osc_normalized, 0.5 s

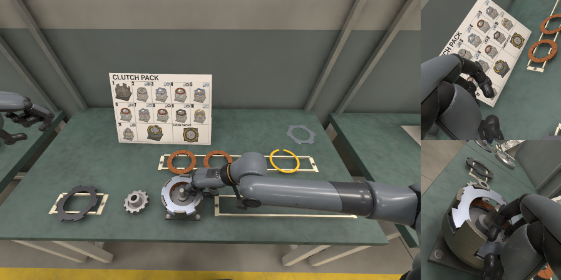R 404 12 63, 1 24 -97, 30 93 23, 7, tips 16 29 108, 25 61 110, 6 45 63, -14 43 56. L 470 399 313, 0 0 -100, -76 65 0, 12, tips 17 -26 108, 26 -66 109, 6 -44 74, -13 -41 67. Base. Camera 129 -5 633, 67 -5 -74, -7 -100 0

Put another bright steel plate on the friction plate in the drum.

[0.001, 0.000, -0.004, -0.008, 0.002, 0.006, 0.76, -0.032, -0.139, 0.059, 0.013, 0.145, 0.088, 0.000, 0.000, 0.000, 0.000, -0.003, 0.007, 0.000, 0.000, 0.000, 0.000, 0.000, 0.000, 0.74, 0.000, 0.000, 0.000, 0.000, 0.000, 0.000, 0.000, 0.000, 0.000, 0.000, 0.000, 0.000, 0.000, 0.000, 0.000]
